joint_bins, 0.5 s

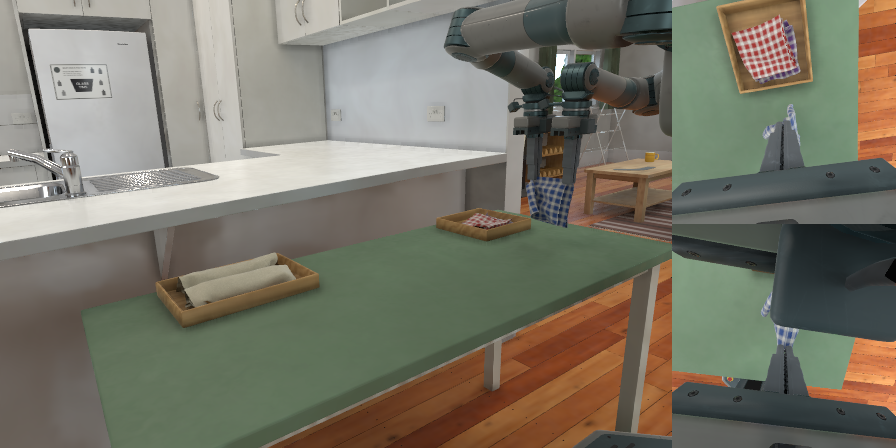R joints 66 39 -77 134 73 -101 92, 430 -156 190, 2 0 -100, -2 -100 0, 2. L joints 94 -6 -108 83 98 -72 -95, 537 -158 189, -3 0 -100, -2 -100 0, 2. Torso joints 737. Base. Camera -260 1013 413, 82 -51 -25, -54 -84 -5

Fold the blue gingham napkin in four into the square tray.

130 128 129 124 130 129 119 6 129 129 128 126 128 127 132 3 128 128 128 128
